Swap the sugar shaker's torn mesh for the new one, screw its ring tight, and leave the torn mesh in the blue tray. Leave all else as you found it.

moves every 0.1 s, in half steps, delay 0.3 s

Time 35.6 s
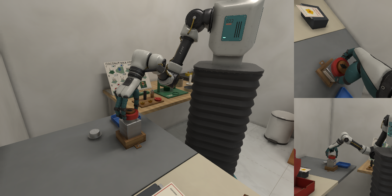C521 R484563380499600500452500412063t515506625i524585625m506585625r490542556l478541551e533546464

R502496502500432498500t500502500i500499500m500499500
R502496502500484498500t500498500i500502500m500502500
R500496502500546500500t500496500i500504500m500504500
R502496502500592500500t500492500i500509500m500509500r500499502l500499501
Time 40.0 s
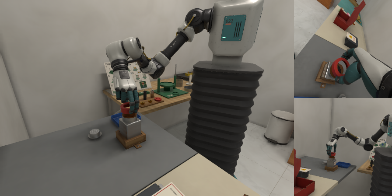C521 R485555378500600500541500409063t514507625i524584625m506585625r490543556l478542551e513532462

R551548419500490500500
R547558426500490500500
R542570435500490502500t501518499
R537578442498490502500
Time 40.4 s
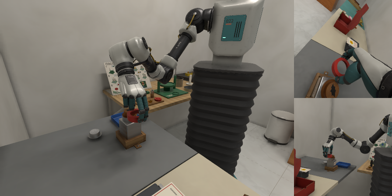C521 R494557363500600500547500412062t514507625i524584625m506585625r490543556l478542551e524536443

R530582455498490502500
R522582469498492500500
R513572483498494500500
R507560493498494500500
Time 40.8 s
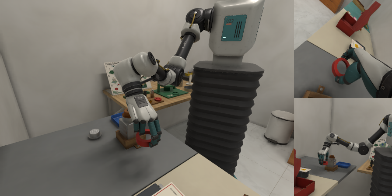C521 R502571349500600501553500415062t514507625i524584625m506585625r490543556l478542551e534535430

R504542497
R502526500500498502500t502518499i498492500
R502512502
Rt501513499i499494500m500493499
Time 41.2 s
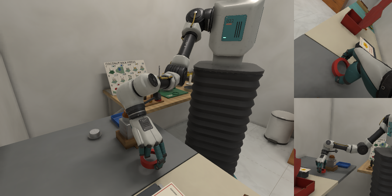C521 R505587345500600500557500418062t514507625i524584625m506585625r490543556l478542551e537534425

R502496502t500504500i500498500m500498500
R502492502t499499500i501501500m500501500
R502486502t499497500i501503500m500503500
R502478502t499496500i500505500m500505500
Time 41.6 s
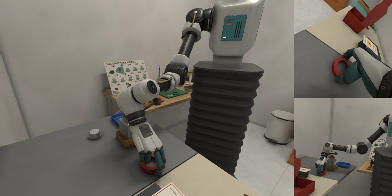C521 R505591344499600500558501419063t515507625i523585626m506585625r490543556l478542551e537533424

R502464502t500485499i500513500m500516500r500498503l500499502
R502452502t500489500i499511500m500513500r500499503l500498505
R502448500i500509500r500498506l500499504
R502452500r500499503
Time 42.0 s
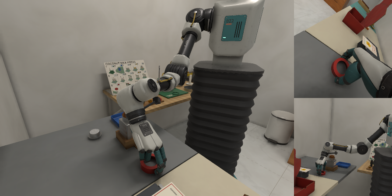C521 R505589345499600500558500418069t514503625i524588626m506588625r490543556l478542551e537533425

R502468500i500502500l501500502
Rr500500502
R502496502
Rr500500502l500500502
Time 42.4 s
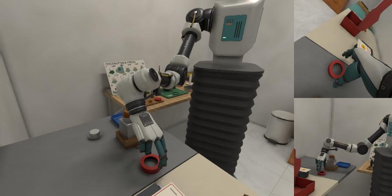C521 R505580344499600500558500418093t514493624i524601626m506601625r490541561l478540556e537533425

Rr500500502
Ri499500500m500499500
Rt500499500i497501500m499486499
Rt501497499i495503499m498458484r500500501
Rt501496499i493503499m499447461
Rt500497499i494503498m501463455r500499501l501499501
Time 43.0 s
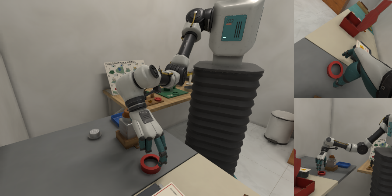C521 R505579344499600500558501418093t514493624i524601626m506601625r490541564l478540559e537533425

Rm501485467
hold
Rt500499500
hold
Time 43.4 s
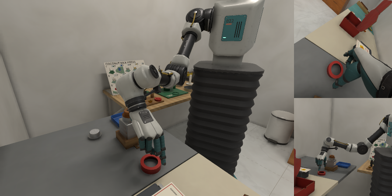C521 R505579345499600500558501418070t515489623i516603625m505546589r490541565l478539559e537533425

R502490502498500502500t500513501i500492500
R503472506494500509500t500513501i500489500
R502454512489502518500t500513500i500489500
R501436524485504525500t500504500i500498500
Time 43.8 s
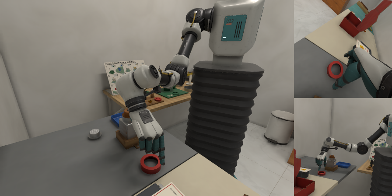C521 R505579345499600500558501418070t515488623i515601625m506543575r490540566l479539560e537533425

R495430536481506530500t500507501i500494501m500500498r500500499l500500499
R489428549478508535500t500502500i500499500m500500499r500500501l500501500
R485436556480508534500t500506500i500496500r500500499
R482444563480506534500t500508500i500493500m501500497r500501498l500501498
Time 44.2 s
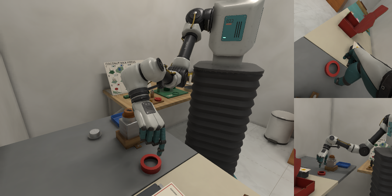C521 R505572346489599494557501418049t515503624i515590625m506543575r490540566l479539560e540538430

R478452565480506534500t500500499i500501500m500500499r500500499l500499500
R475458570480506534500t500499500i500501500m500500501r500500501l500499501
R474464572480508534500t500497500
R472474575480508534500
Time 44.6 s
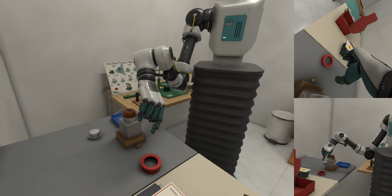C521 R501559356466592481552502415040t515509625i515585626m506543573r490540565l479540559e543545442

R470486573480506534500
R468504567480506534500
R468522553481506530500
R475540529486504523500
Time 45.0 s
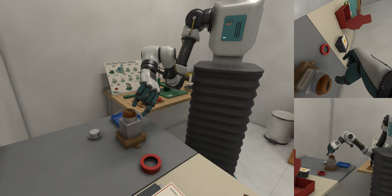C521 R494552370445578471547501412042t515507624i515586626m506543574r490540566l478539560e543549462

R482548510491502516500t500508500i500494500
R489542498496502509500t500512500i500490500
R495530495t500511500i500490500
R499512496t500510500i500488500
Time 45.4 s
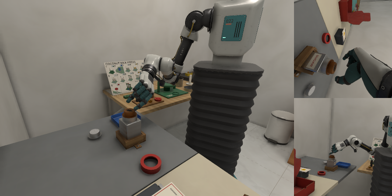C521 R487554381430562465544499410042t515507624i515586626m506543574r490540566l478539560e543548484

R500504498t500509500i500493500
Rt500496500i500493500
Rt501501499i501494498l500500499
Rt502506498i501490497m500500498r500500498l501501498
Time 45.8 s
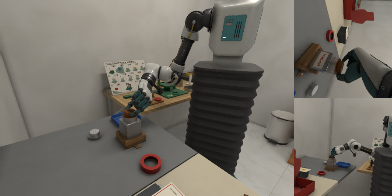C521 R485561380427558464544499410025t515519625i515575626m506543574r490540566l478539560e546549485

Rt502514497i501489497m500500497r500500497l501500497
Ri501490498m500500497r500500497l501501497
Rm500500497r500500497
Ri501489498m500500497r500500497l500500498
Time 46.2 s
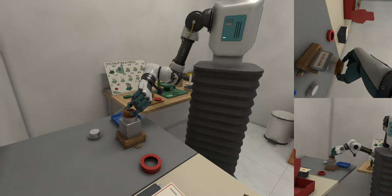C521 R485561380427558464544499410025t514517624i515571625m506543574r490540565l479539559e546549485

R502498498t501511499m500500497r500500497l500500498
hold
Rm500500497r500501497l500501498
R502498498
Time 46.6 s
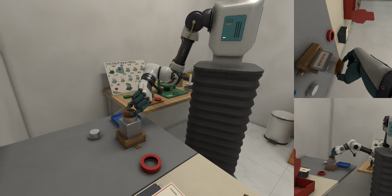C521 R485561380427558464544499410023t515519624i515572625m506543569r490540561l479540556e546549485

Rm500500497r500501498l500501498
hold
R502488498t501512498m500501498r499501498l500501498
R502472500
R498460509500506500500
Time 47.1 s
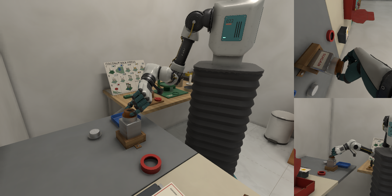C521 R485561380427558464544499410023t514519624i515571625m506543565r490541558l479541553e546549485

R494462522500516500500
R488476543500526500500
R482496565500534500500
R477518578500538500500
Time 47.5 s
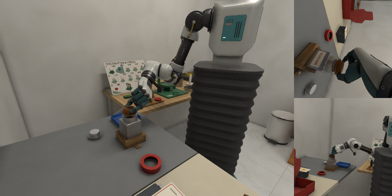C521 R485557381427559465543499410024t515519624i515571625m506544563r490542556l478542551e544549485

R477530578500540502500
R476540576500540502500
R477546572500540502500
R478552565502540500500
